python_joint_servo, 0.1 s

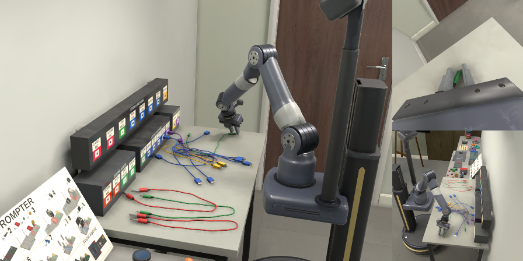R joints 42 46 85 -48 44 101, 371 -438 21, -18 -54 -82, -95 33 0, 23. Torso joints 422. Base. Camera 92 1609 758, 21 -92 -34, -97 -24 3
arm.servo_j([0.735, 0.806, 1.491, -0.843, 0.776, 1.769])
arm.gripper.move(0.023)
torso.move(0.422)
base.move(0.000, 0.000, 0.000)

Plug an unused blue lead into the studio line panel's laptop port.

arm.servo_j([0.699, 0.753, 1.498, -0.805, 0.828, 1.746])
arm.gripper.move(0.034)
